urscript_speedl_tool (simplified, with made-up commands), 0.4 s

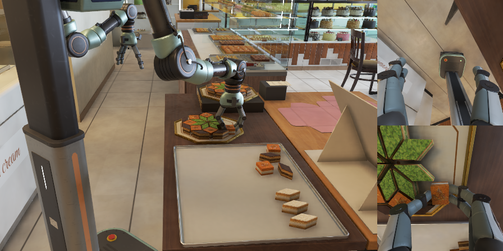R 167 512 1142, 0 100 0, 99 0 10, 29, tips 0 -24 145, 12 23 146, -12 23 146. L -275 344 1488, 0 100 0, 80 0 -60, 126, tips 0 75 145, 12 -74 147, -12 -74 147. Base. Camera 546, 0 41 91, 100 -1 0

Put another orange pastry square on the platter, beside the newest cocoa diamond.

right: speedl(in_tool([0.001, -0.001, 0.003, 0.00, 0.00, 0.00]), a=5)
right: rq_move(225)
right: set_thumb([0.000, 0.000, 0.000])
right: set_index([0.000, 0.000, 0.000])
right: set_middle([0.000, 0.000, 0.000])
left: speedl(in_tool([0.000, 0.000, 0.000, 0.00, 0.00, 0.00]), a=5)
left: rq_move(0)
left: set_thumb([0.000, 0.000, 0.000])
left: set_index([0.000, 0.000, 0.000])
left: set_middle([0.000, 0.000, 0.000])
set_base([0.000, 0.000, 0.000])
